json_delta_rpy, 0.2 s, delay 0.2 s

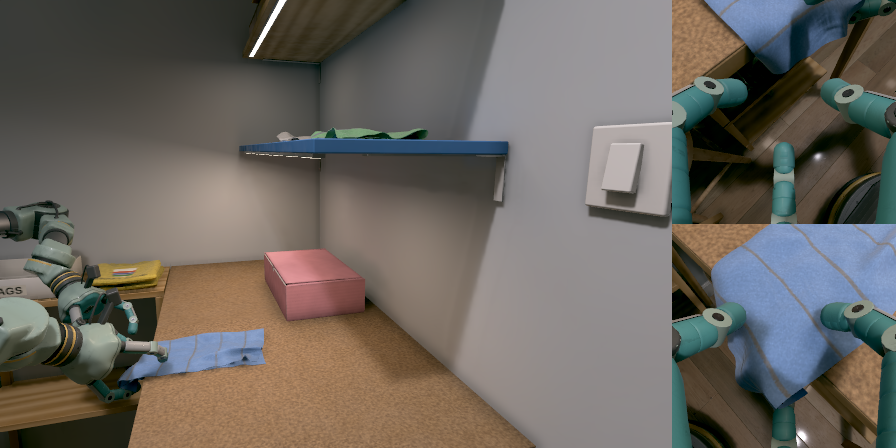R 568 -32 10, 58 58 -57, 41 -81 -41, 60, tips 0 -39 146, 33 19 146, -33 19 146. L 498 94 5, 58 -58 -57, -41 -81 42, 59, tips 0 38 147, 33 -19 146, -32 -19 146. Base. Camera 684 -796 385, 30 94 -17, 95 -30 1

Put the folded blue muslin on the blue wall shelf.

{"right": {"position": {"x": -2.5, "y": -1.2, "z": 1.9}, "grip": 0.32, "thumb": {"thumb_x": 0.0, "thumb_y": 2.2, "thumb_z": -0.1}, "index": {"index_x": -1.2, "index_y": -1.3, "index_z": -0.1}, "middle": {"middle_x": 2.0, "middle_y": -1.7, "middle_z": -0.1}}}
